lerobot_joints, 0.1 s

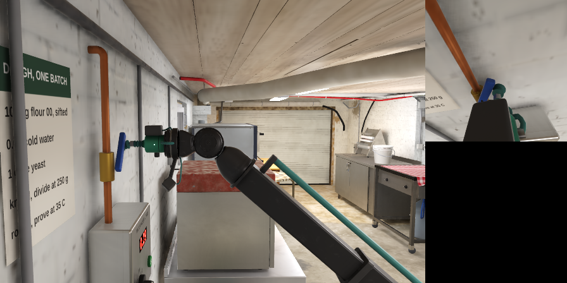R joints -83 131 298 293 11 -41 -8, 148 1001 1643, 0 100 0, 100 0 0, 40. Torso joints 447. Camera -609 809 1713, 100 -1 -9, -1 -100 0
{"j1.pos": -83.1, "j2.pos": 130.6, "j3.pos": 298.2, "j4.pos": 292.6, "j5.pos": 10.6, "j6.pos": -41.2, "j7.pos": -8.2, "grip.pos": 100, "t1.pos": 447.0}

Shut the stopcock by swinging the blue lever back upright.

{"j1.pos": -84.6, "j2.pos": 131.3, "j3.pos": 302.2, "j4.pos": 296.6, "j5.pos": 8.4, "j6.pos": -41.7, "j7.pos": -6.4, "grip.pos": 100, "t1.pos": 447.1}
